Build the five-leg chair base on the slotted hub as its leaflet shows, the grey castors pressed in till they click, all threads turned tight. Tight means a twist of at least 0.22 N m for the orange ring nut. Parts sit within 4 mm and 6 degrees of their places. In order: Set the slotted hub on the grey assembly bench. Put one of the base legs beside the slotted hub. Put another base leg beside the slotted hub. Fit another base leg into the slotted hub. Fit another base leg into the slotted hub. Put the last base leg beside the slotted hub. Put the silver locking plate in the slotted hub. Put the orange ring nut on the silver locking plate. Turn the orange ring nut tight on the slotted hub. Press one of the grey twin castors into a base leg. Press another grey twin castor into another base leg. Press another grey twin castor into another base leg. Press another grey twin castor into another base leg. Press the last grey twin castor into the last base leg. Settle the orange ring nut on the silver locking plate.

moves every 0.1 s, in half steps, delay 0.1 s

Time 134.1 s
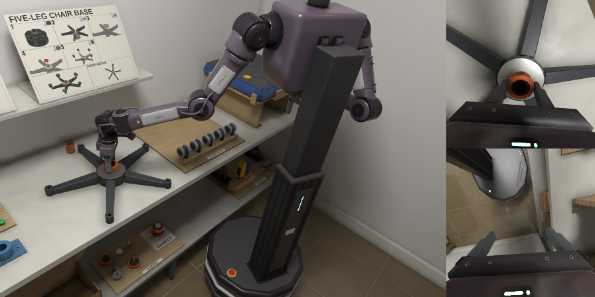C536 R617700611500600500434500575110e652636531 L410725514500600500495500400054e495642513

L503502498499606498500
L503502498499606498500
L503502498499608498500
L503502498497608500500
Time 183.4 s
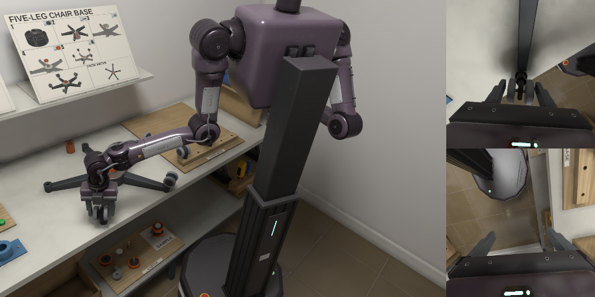C536 R585700575500600500435500576110e620636495 L419728452500600497599501514062e500651488

L501464502500500500503
L502450503499504498500
L505446509496510495500
L506450528491524492500
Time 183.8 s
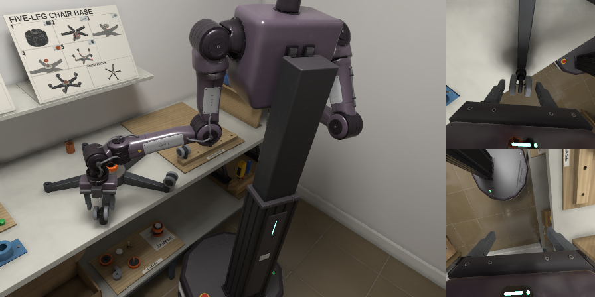C536 R585700575500600500435500576110e620636495 L419719453500600496599500512065e502651487

L511458550484542489500
L522466571477560490500
L534472590474572495500
L547480600475578504500
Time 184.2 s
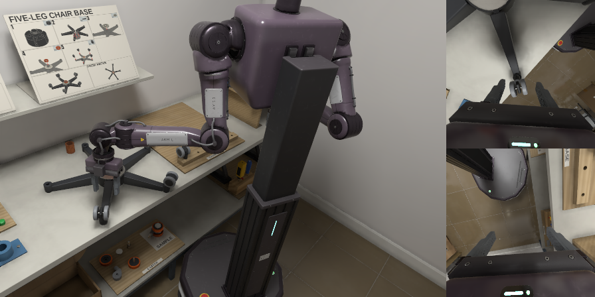C536 R585700575500600500435500576110e620636495 L422711466503598481597492476065e509649475

L556488601480578510500
L557496593487570513500
L552500584493560513500
L546500579495556514500
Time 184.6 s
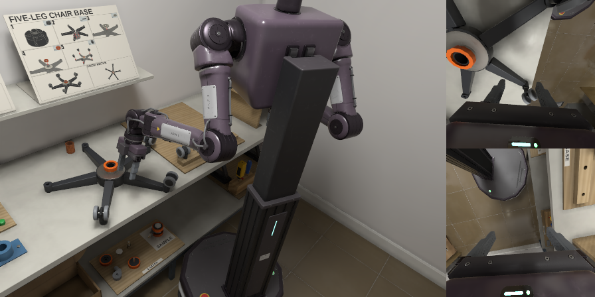C536 R586700575500600500435500576110e620636495 L434708487482594470571492430065e510637446

L544500577498552514500
L545502574500550513500
L545502574500548513500
L537500565501542512500
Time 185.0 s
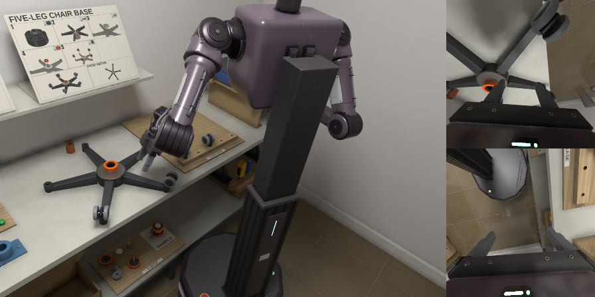C536 R586700575500600500435500576110e620636495 L445709503462590479538495408065e480624432

L528498552502534509500
L524498547503528508500
L523498543502526509500
L525500539502526509500
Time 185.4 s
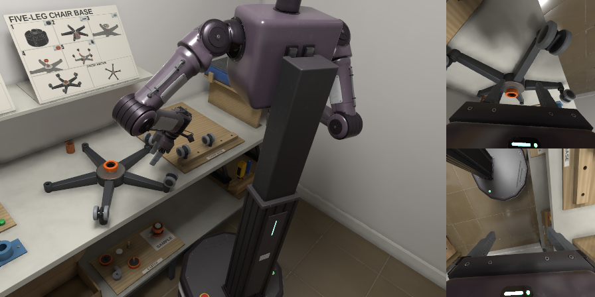C536 R585700575500600500435500576110e620636495 L452709514452587491514497401065e452618444

L525500539501526507500
L527500538502526506500
L528502536502526506500
L530502535502526506500
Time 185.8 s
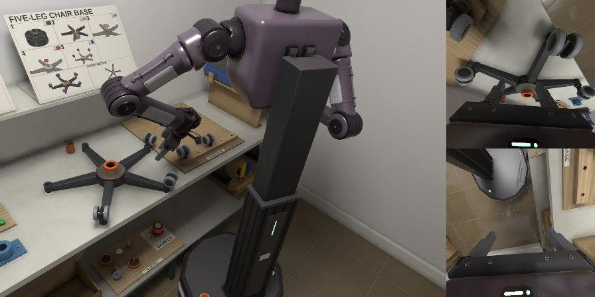C536 R585700575500600500435500576110e620636495 L457709523446584502495499400065e439616462

L531502537502526506500
L528500536503524508500
L530500535503524508500
L540506548503534508500
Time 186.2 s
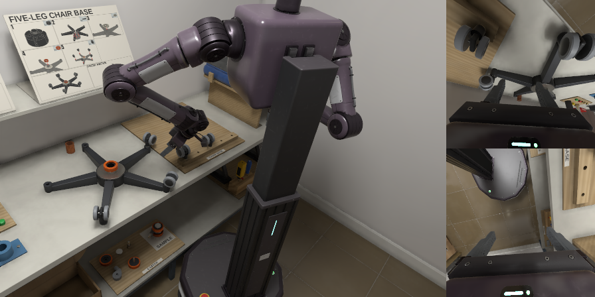C536 R585700575500600500435500576110e620636495 L463710531443581515476500403065e433615481

L554512570506546511500
L557514577505550514500
L553516568504544512500
L543516553503534508500
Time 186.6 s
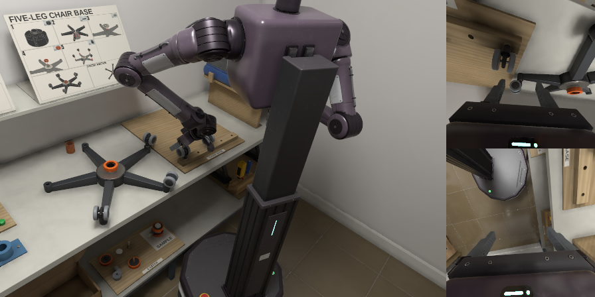C536 R585700575500600500435500576110e620636495 L474712547445575537445500417065e436614507

L529510534504522505500
L515506516502514503500
L506502505
hold
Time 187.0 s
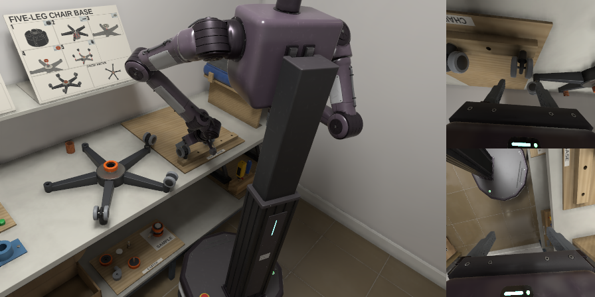C536 R586700575500600500435500576110e620636495 L479715554448572547432499426065e442615520

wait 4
L500500497
hold
L502500499
hold
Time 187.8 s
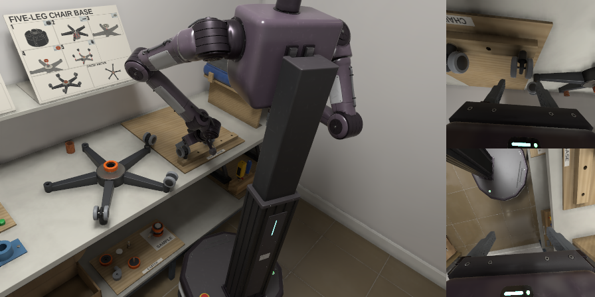C536 R586700575500600500435500576110e620636495 L479715553449572547432500426065e442614520

hold
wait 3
L500512497
L500528497502502499500
L500540497
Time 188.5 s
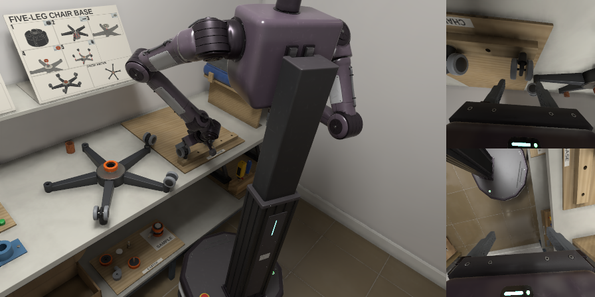C536 R586700575500600500435500576110e620636495 L479717553449572547432500426065e442615520

L500546497500502500500
L502538499
L502524499
L502510499
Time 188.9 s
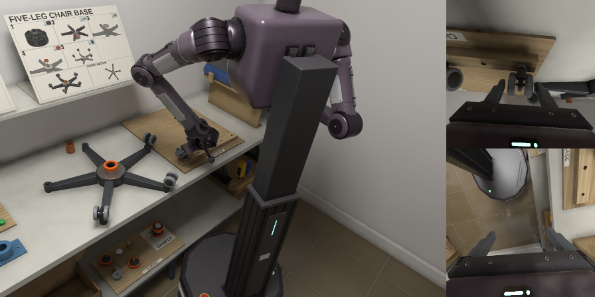C536 R586700575500600500435500576110e620636495 L479726553449572548431500427065e447620521

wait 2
L502498499500500500460
L502498499500500500460
L500498497500500500460
hold
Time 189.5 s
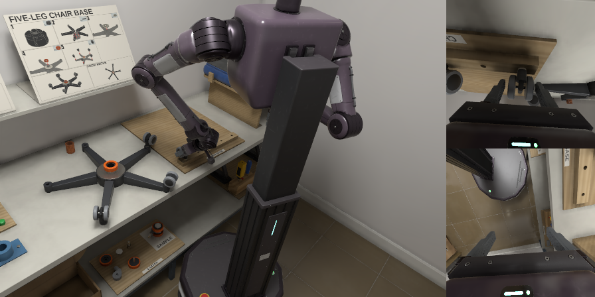C536 R586700575500600500435500576110e620636495 L479727553450572548431500427065e447620521

L500500500500500500460
L500500500500500500460
L502500499500500500490
L502500499500500500490
L502500499500500500490
hold
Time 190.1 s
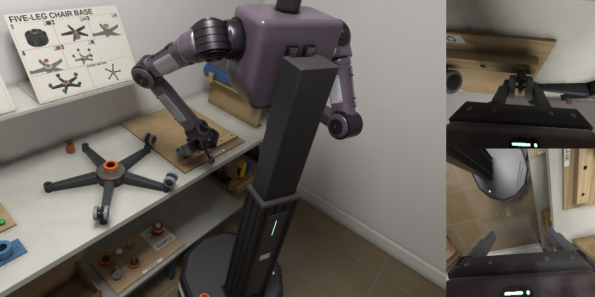C536 R586700575500600500435500576110e620636495 L479727553449572548431500427046e447620521

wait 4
L500484500
L497466500
L484458499
L463456498498498501500
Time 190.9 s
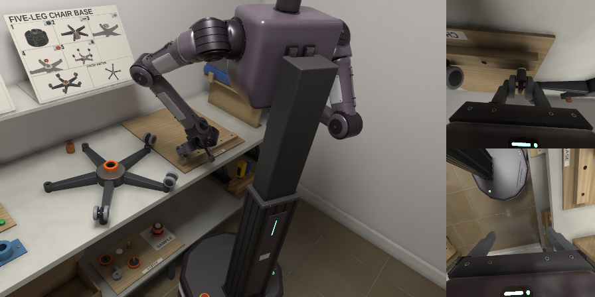C536 R586700575500600500435500576110e620636495 L479723553450572547431500427046e445618521

L428458498496496501500
L396464497494496499500
L379468497494496499500e441428440
L375472498494496499500e449438418
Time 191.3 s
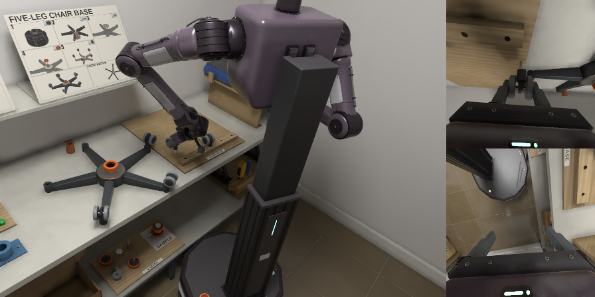C536 R586700575500600500435500576110e620636495 L464715553449574544433498426046e434607513

L374478501496496498500e461460391
L371484504e476476387
L371490506500502500500e488482406
L371494509e495484438
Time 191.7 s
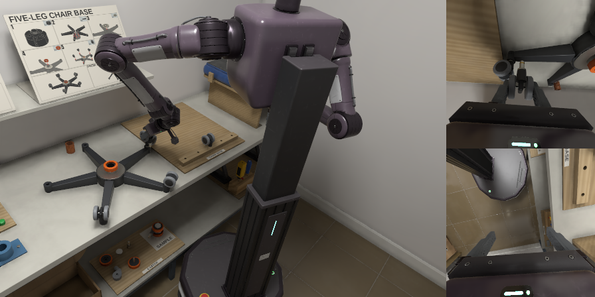C536 R585700575500600500435500576110e620636495 L435710554449576540435496424046e425597492

L373500512500502500500e497486470
L373504515502504499500e498492494
L375510516504504499500e499498508
L374514514506504501500
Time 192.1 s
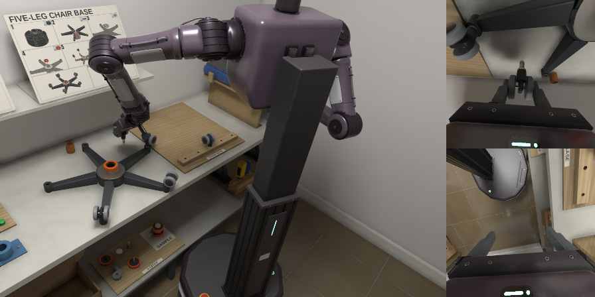C536 R585700575500600500435500576110e620636495 L406710556450576542433497426046e425594483

L379518513504506502500
L382520511505506504500
L399520510505504504500
L419518507504504502500
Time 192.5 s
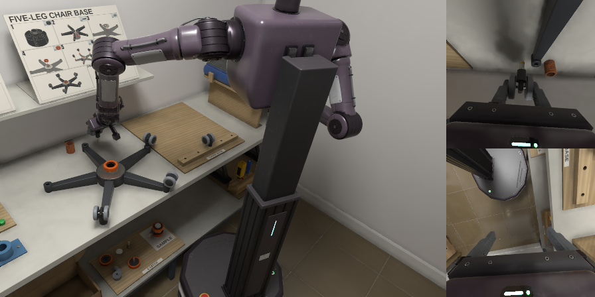C536 R585700575500600500435500576110e620636495 L378715560452574547430499429046e426599489

L446512506504502502500
L468508502502502503500
hold
hold
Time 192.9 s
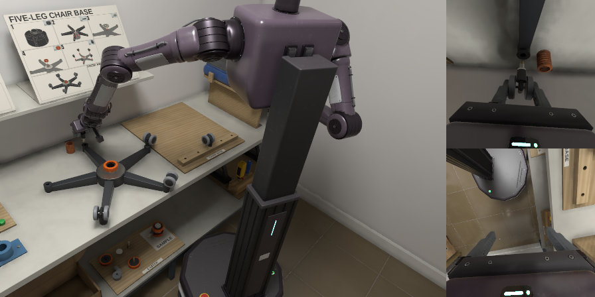C536 R585700575500600500435500576110e620636495 L364719561452572550428500430046e429607495

L503496500
Le501500512
hold
hold
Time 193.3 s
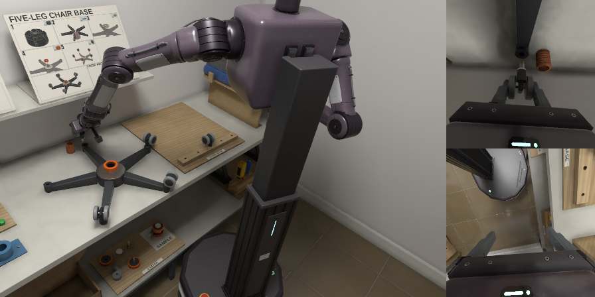C536 R585700575500600500435500576110e620636495 L363719561452572550428500431046e429607496

hold
hold
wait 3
L503494500
hold
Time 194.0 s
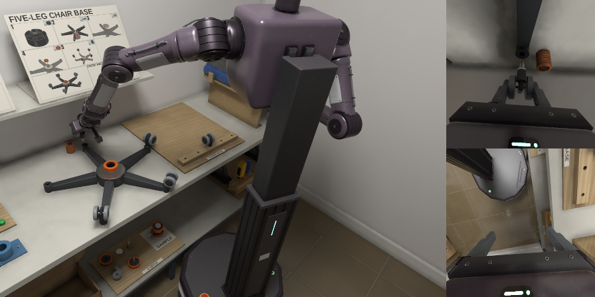C536 R585700575500600500435500576110e620636495 L363719561452572550428500431046e429607496

hold
L504496499
hold
L503498498
L509500493
L516504488
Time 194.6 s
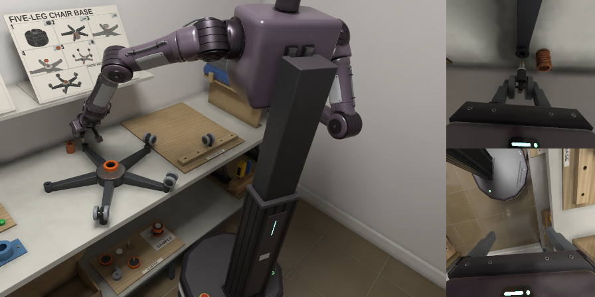C536 R585700575500600500435500576110e620636495 L364718561451572550428500430046e429606496

L515510486497500500500
L511514491
L508514497
L504512499
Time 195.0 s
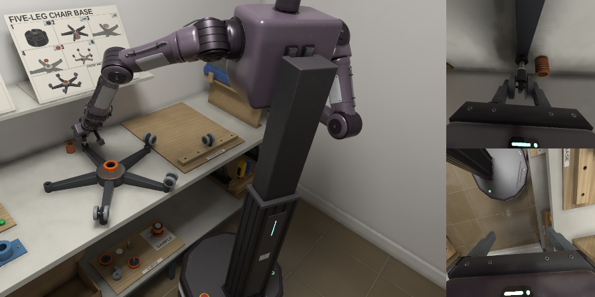C536 R585700575500600500435500576110e620636495 L366721559452573549428499431046e429607495

hold
hold
hold
L502506499
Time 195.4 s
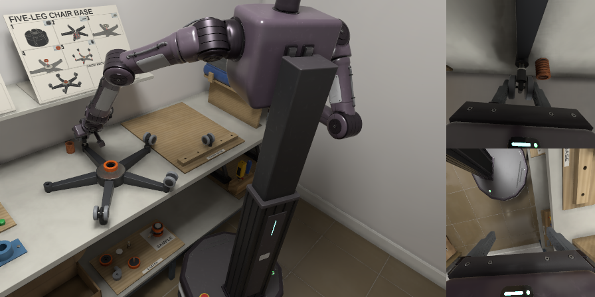C536 R585700575500600500435500576110e620636495 L366723559452573549428499430046e430609496

L502516499
L503520500
L503522500
L504526499
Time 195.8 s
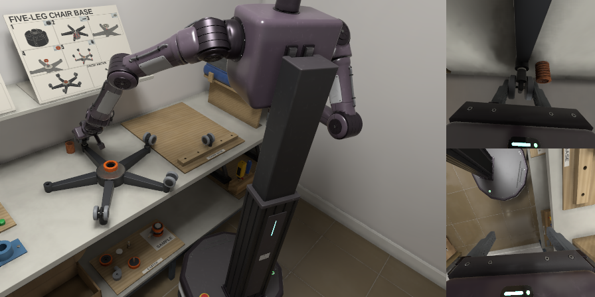C536 R586700575500600500435500576110e620636495 L365726559451572549428499430046e433613498

L504536499
hold
L503534498
L504522499
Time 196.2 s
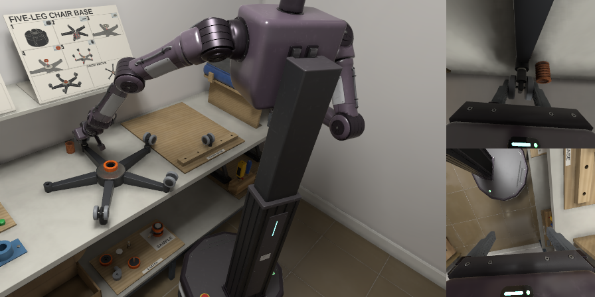C536 R587700575499600500435500576110e620636495 L366726559450570550428499430046e435616499

L504508499
L504496499
L504488499
L504486499
